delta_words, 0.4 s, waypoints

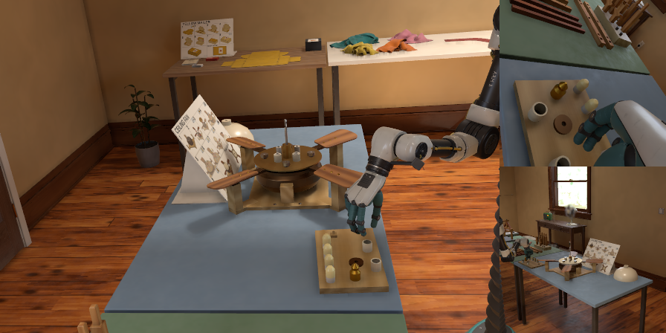R 239 679 1183, 1 100 0, -79 0 -61, 33, tips 15 23 124, 23 71 125, 6 71 125, -10 40 66, -21 39 60. Base. Camera 1524, -4 38 92, 100 9 0

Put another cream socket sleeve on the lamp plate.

R down 45 away 1 tipleft 1 open 2t500499500i500501500m500501500r500500500l500500500 B500500500
